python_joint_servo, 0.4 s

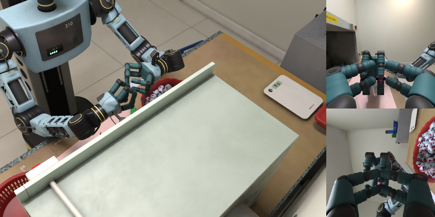R joints 33 5 -12 95 102 -67 124, 515 25 231, 7 98 21, 1 21 -98, 0, tips 19 -6 109, 19 7 109, -19 7 110, -19 -6 110. L joints 41 16 -16 93 -68 74 -142, 496 6 248, -7 -100 7, -100 7 0, 17, tips 19 17 109, 19 -17 109, -19 -17 109, -19 17 109. Torso joints 509. Camera 1097 -513 1062, -41 50 -76, 71 70 8
right.servo_j([0.572, 0.088, -0.213, 1.652, 1.782, -1.172, 2.157])
right.gripper.move(0.000)
right.move_thumb(0.019, -0.006, 0.109)
right.move_index(0.019, 0.007, 0.109)
right.move_middle(-0.019, 0.007, 0.110)
right.move_ring(-0.019, -0.006, 0.110)
left.servo_j([0.724, 0.282, -0.285, 1.628, -1.195, 1.294, -2.471])
left.gripper.move(0.017)
left.move_thumb(0.019, 0.017, 0.109)
left.move_index(0.019, -0.017, 0.109)
left.move_middle(-0.019, -0.017, 0.109)
left.move_ring(-0.019, 0.017, 0.109)
torso.move(0.509)

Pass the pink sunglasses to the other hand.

right.move_thumb(0.019, -0.005, 0.109)
right.move_index(0.019, 0.005, 0.108)
right.move_middle(-0.019, 0.004, 0.108)
right.move_ring(-0.019, -0.003, 0.108)
left.gripper.move(0.012)
left.move_thumb(0.019, 0.013, 0.108)
left.move_index(0.019, -0.013, 0.107)
left.move_middle(-0.019, -0.013, 0.107)
left.move_ring(-0.019, 0.013, 0.107)
